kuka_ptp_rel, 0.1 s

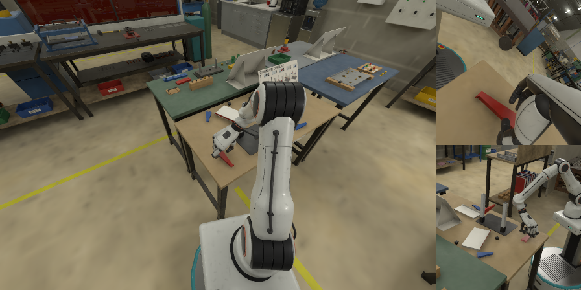R joints 14 35 101 -120 -80 51, 556 1 21, 14 7 -99, -38 92 1, 25, tips 24 34 155, 23 99 157, 9 62 105, -14 57 93, -31 55 84. Torso joints 493. Base. Head -11 49. Camera 18 141 756, 64 -13 -76, -20 -98 0

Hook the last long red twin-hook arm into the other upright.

PTP_REL {A1 -0.01, A2 0.25, A3 -0.05, A4 -0.02, A5 0.19, A6 -0.18}
GRIP(25.4)
